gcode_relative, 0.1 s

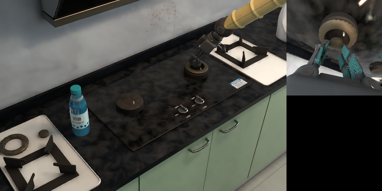R 867 132 76, 37 34 -86, -68 73 0, 40. Base. Camera -448 893 1040, 73 -27 -62, -35 -94 0

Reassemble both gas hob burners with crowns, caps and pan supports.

G91 G1 X0.1 Y-0.1 Z-5.0 A0.0 B0.0 C0.0 S26.9
